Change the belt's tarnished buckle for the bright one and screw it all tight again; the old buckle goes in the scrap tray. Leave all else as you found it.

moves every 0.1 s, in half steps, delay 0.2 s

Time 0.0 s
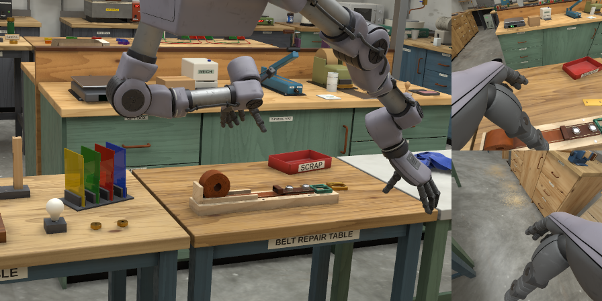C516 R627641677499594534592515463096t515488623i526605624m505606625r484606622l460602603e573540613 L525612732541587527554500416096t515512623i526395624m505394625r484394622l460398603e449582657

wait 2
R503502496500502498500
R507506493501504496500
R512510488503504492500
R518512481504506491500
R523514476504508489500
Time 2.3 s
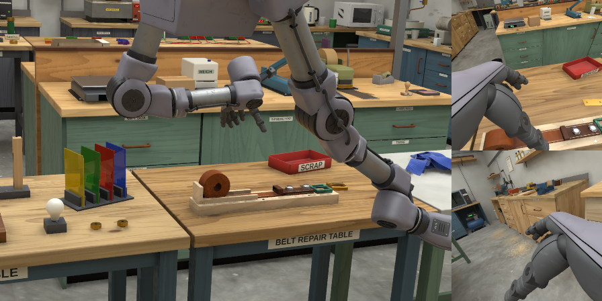C516 R648653636552557563583483446096t515488623i526605624m505606625r484606622l460602603e554572591 L525612732541587527554500416096t515512623i526395624m505394625r484394622l460398603e449582657

R463502434511484498500
R457502435510484502500
R451502436507484505500
R448500438504486509500
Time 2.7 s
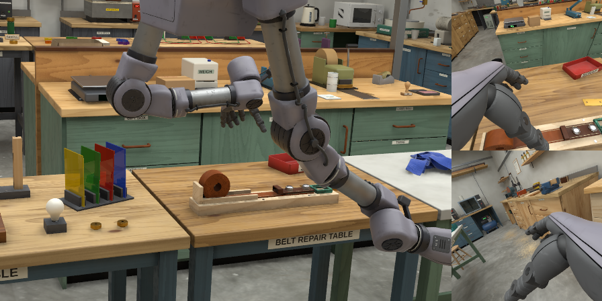C516 R641653623547550573588485454096t515488623i526605624m505606625r484606622l460602603e542581580 L525612732541587526554500416096t515512623i526395624m505394625r484394622l460398603e449582657

R446498441500490512500
R442498441497492514500
R439498442496494513500
R443496447496496513500
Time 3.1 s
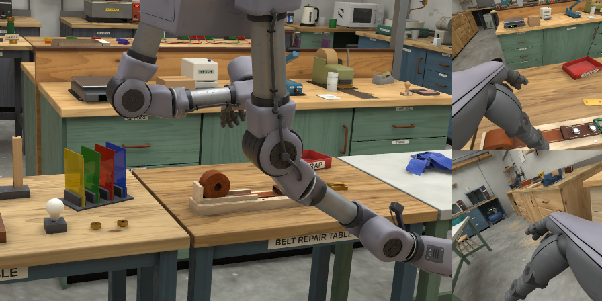C516 R630654610536552578592493462096t515488623i526605624m505606625r484606622l460602603e528586569 L525612732541587526554500416096t515512623i526395624m505394625r484394622l460398603e449582657

R441494447494500513500
R436496440493508517500
R426502424491522525500
R419504400491536529500
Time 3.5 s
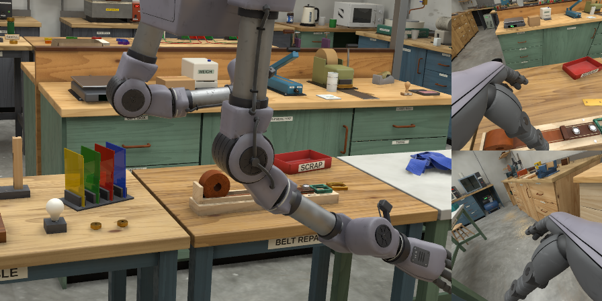C516 R617653598529559575593500464096t515488623i526605624m505606625r484606622l460602603e514586557 L525612732541587526554500416096t515512623i526395624m505394625r484394622l460398603e449582657

R413498385491546529500
R419486386490548521500
R425476389487548514500
R429466396486546508500
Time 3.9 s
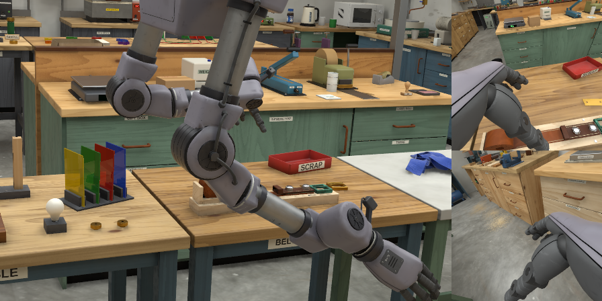C516 R600653577535570562579514440096t515488623i526605624m505606625r484606622l460602603e496582546 L525612731541587526554500416096t515512623i526395624m505394625r484394622l460398603e449582657

R435456401487546502500
R444452415490540498500
R451448424491536494500
R457448433491532492500
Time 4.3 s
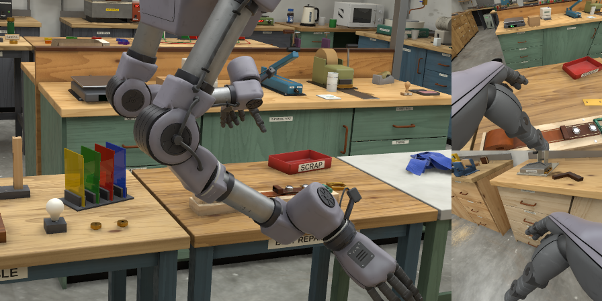C516 R587646555549577542555511417096t515488623i526605624m505606625r484606622l460602603e481574536 L525612732541587526554500416096t515512623i526395624m505394625r484394622l460398603e449582657

R465452445493528493500
R471458456493522493500
R478466465495518493500
R484474477497514493500
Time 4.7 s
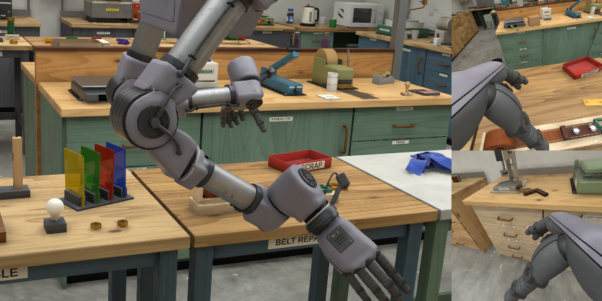C516 R579635541560576526536504407096t515488623i526605624m505606625r484606622l460602603e472566530 L525612732541587526554500416096t515512623i526395624m505394625r484394622l460398603e449582657

R490482486
R495492493498504498500
hold
hold
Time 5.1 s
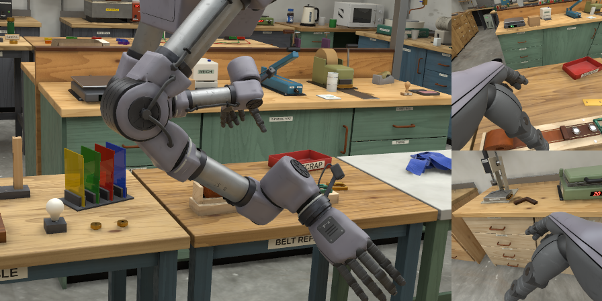C516 R576630536564574520529501404096t515488623i526605624m505606625r484606622l460602603e469563528 L525612732541587527554500416096t515512623i526395624m505394625r484394622l460398603e449582657

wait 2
B500500501
B500498505
B501497511
B502495517
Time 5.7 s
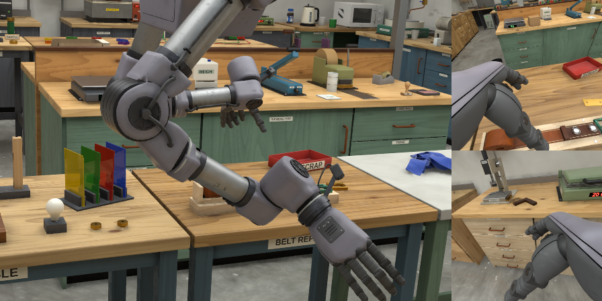C516 R576630536564574519528500404096t515488623i526605624m505606625r484606622l460602603e469562528 L525612732541587527554500416096t515512623i526395624m505394625r484394622l460398603e449582657

B502494522
B502492528
B503490533
B504488539
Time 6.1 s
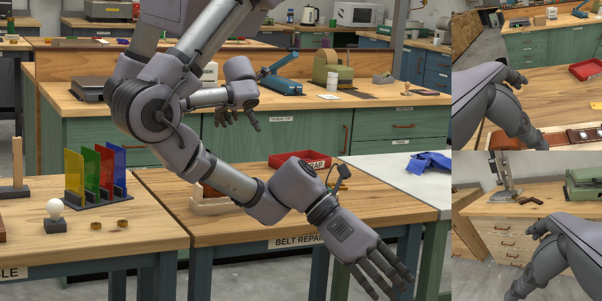C516 R581630539563574522533500406096t515488623i526605624m505606625r484606622l460602603e473563526 L520612732539587529559500419096t515512623i526395624m505394625r484394622l460398603e448582654

B504487543
B504486548
B505485553
B506484557
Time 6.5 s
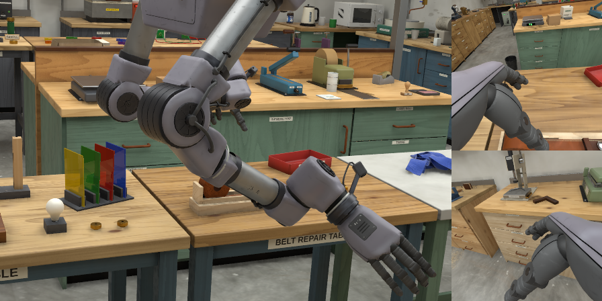C516 R591630546560574529544500410096t515488623i526605624m505606625r484606622l460602603e485563521 L509612730536587533568500426096t515512623i526395624m505394625r484394622l460398603e446582646

B506482562
B506481566
B507480569
B507479573
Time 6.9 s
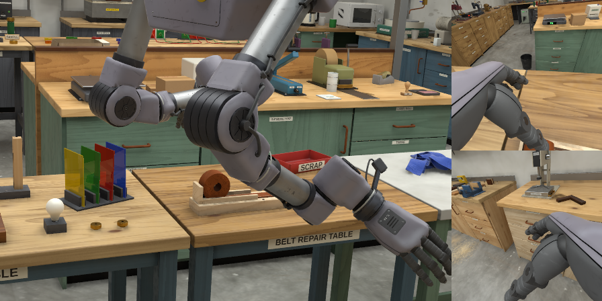C516 R605630559555574539558500419096t515488623i526605624m505606625r484606622l460602603e503563516 L492612726530587538579500439096t515512623i526395624m505394625r484394622l460398603e445582633

B508478578
B508477578
B508476581
B508476583
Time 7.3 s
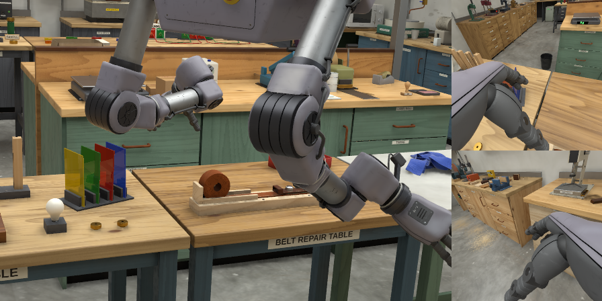C516 R618630577545574550574500433096t515488623i526605624m505606625r484606622l460602603e528563514 L473612717521587544590500457096t515512623i526395624m505394625r484394622l460398603e446582616

B509476587
B510475589
B509474589
B509474590
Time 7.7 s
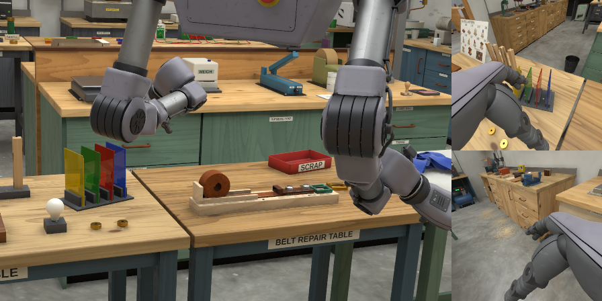C516 R629630602532574559588500453096t515488623i526605624m505606625r484606622l460602603e556563518 L453612702510587548598500480096t515512623i526395624m505394625r484394622l460398603e452582598

B509474591
B510474591
B510474590
B509474589
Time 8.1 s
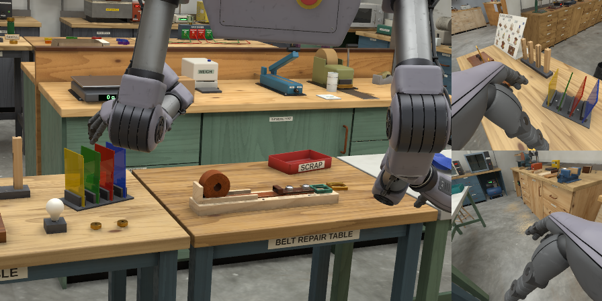C516 R633630630515574565597500477096t515488623i526605624m505606625r484606622l460602603e584563530 L438612681497587549600500506096t515512623i526395624m505394625r484394622l460398603e463582581

B509474590
B509475589
B509476586
B509476585
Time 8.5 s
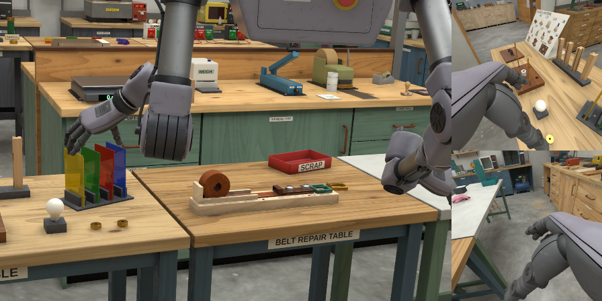C516 R630630658498574567600500503096t515488623i526605624m505606625r484606622l460602603e608563549 L428612658485587546595500531096t515512623i526395624m505394625r484394622l460398603e479582567

B508476582
B508476581
B508477578
B508479574
